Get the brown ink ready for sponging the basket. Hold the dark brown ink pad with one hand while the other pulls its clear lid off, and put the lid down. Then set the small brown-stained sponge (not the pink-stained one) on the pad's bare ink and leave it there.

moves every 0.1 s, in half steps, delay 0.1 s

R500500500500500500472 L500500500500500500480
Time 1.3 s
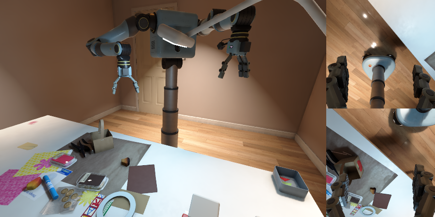C520 R450550450501600500593499536104e392487505 L576521407500600500407500463104e576449485

R497492484500496500500 L493496494498508505500
R493482457498488501500 L482492484493518514500e504538505
R486468426497478503500 L477488475487532521500e509542505
R481458404497472503500 L472488470480544526500e513530501
R480450391495468504500 L473486468476552525500e515516505
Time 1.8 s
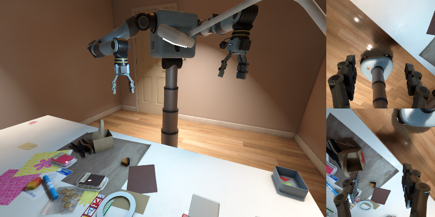C520 R448546440500600499589501546076e396491502 L572519404490599495403489479084e577455486

R479448387495468504500 L473482468471554525500
R476448386495466504500 L475476467468552522500
R476446386494466502500 L475470467464552522500
R477444388493466503500 L475466467460550519500
R477444388493468505500 L480462469458548518500
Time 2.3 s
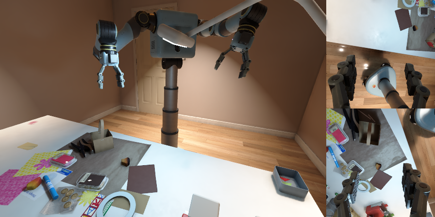C520 R442533411499600496572503569076e411498485 L565514395464591479409471530084e580459486

R478442390493468505500 L483456470454546515500
R479440389495466504500 L486456471452546514500
R480436391495466504500 L486452473448544511500
R478434392495464504500 L492448475447540507500
R478432396494464507500 L494450481448536507500
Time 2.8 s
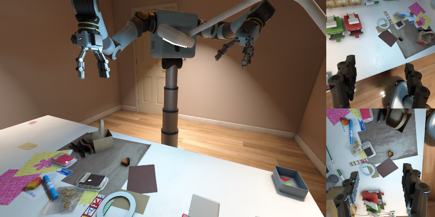C520 R437518383499600493549506587076e430491463 L561503387443574463433485573084e584464488

R480430400492466508500 L496452484450532506500
R484436416492470508500 L500460489458524503500
R488448436493474505500 L501470493468518501500
R491466463495484504500 L498480496480510500500
R495484483 L498490501492504501500
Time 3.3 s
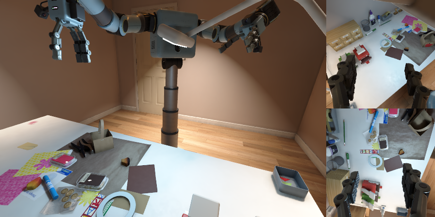C520 R433503362499599490523510597076e445465446 L561493384432557454452513587084e587468489

hold
hold
R498498501498500501500
R498500501 L500500500
R499506503e500508500 L500504500e500502500
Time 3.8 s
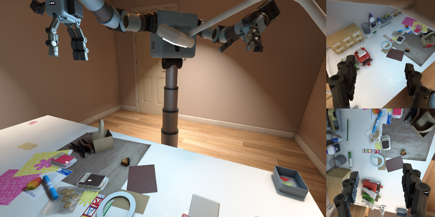C520 R433502361497599488522512597076e446461445 L561492384432556453452514587084e587469489

R501514502e500514500 L499512503e500512500
R501522502e500524500 L501522502e500524500
R500526500e502528499 L500528500e500530500
R500534500e501536497 L500536500e499538498
R500538500e499542498 L498540501e500544500
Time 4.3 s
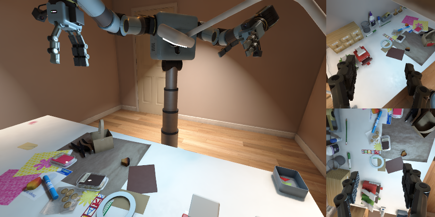C520 R433508361497599488522512597076e446465445 L561498384432556453452514587084e587473489

R501546502e500548500 L499546503e500548500
R499550503e498548501 L501548502e500546500
R499548503e500546500 L501546502e500544500
R500538500e499542498 L501540502e500542500
R501536502e501540497 L501538502e499542498
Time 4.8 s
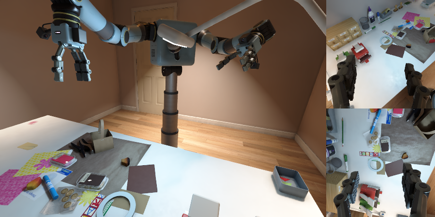C520 R433520361497599488522512597076e445477445 L561509384432556453452514587084e587484489

R501534502e499540498 L500534500e499540498
R501538502e499542498 L498538501e499542498
R500538500e499542498 L498538501e499544498
R501542502e499544498 L501542502e500546500
R501538502e499542498 L501536502e499544498
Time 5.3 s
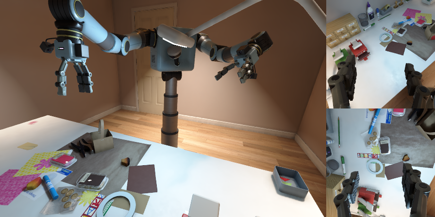C520 R433529361497599488522512597076e445487445 L560519384432556453452514587084e587495489

R499536503e499542498 L501536502e499542498
R498532501e499540498 L500532500e499540498
R498536501e499542498 L500536500e501544497
R500542500e501546497 L500540500e499548498
R501544502e499548498 L501544502e499550498
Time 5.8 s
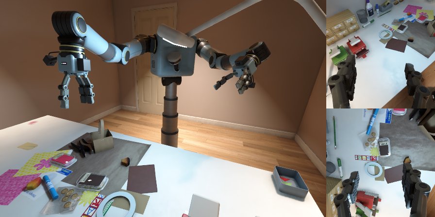C520 R433539361497599488522512597076e445498445 L561529384432556453452514587084e587506489

R501540502e499546498 L499540503e499548498
R501534502e499542498 L499534503e499544498
R501534502e499542498 L499538503e499542498
R501534502e499540498 L500536500e501542497
R498536501e500540496 L500536500e501544497
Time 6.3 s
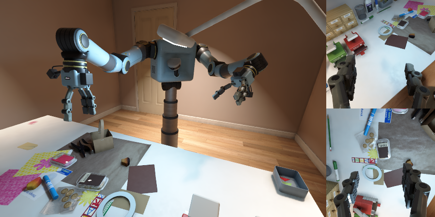C520 R433549361497599488522512597076e445510445 L560539384432556453452514587084e586518489

R498538501e498544496 L501536502e501546497
R501536502500500500500e498544496 L501536502e501546497
R501536502e499546498 L501538502e501546497
R500536500e498544496 L500536500e498546496
R498542501e498548496 L498542501e499550498
